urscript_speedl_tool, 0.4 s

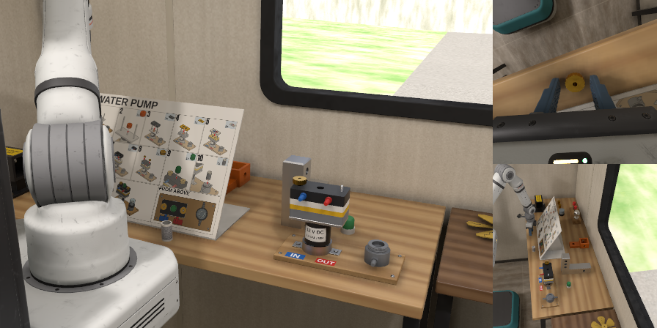R -352 547 1187, 0 100 0, -78 0 62, 43. Base. Camera 566, 0 33 94, 100 -1 0

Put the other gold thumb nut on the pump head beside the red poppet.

speedl(in_tool([0.001, 0.001, 0.004, 0.00, 0.00, 0.00]), a=5)
rq_move(219)
set_base([0.000, 0.000, 0.000])
